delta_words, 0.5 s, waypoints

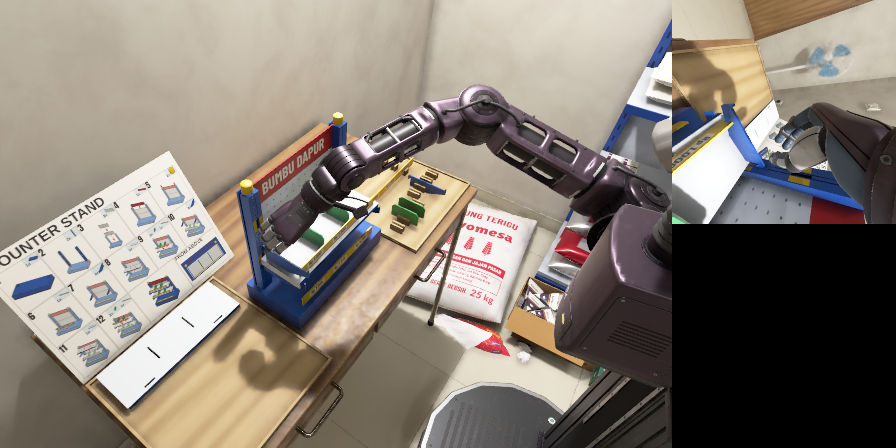R -106 639 571, -48 83 30, -52 0 -85, 13, tips 13 26 105, 19 52 105, 4 51 105, -10 48 102, -24 54 92. Base. Camera 873, 0 72 70, 100 0 0

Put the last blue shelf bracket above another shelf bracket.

R up 10 open 2t500499500i500501500m500501500r499505501l500501500 B500500500
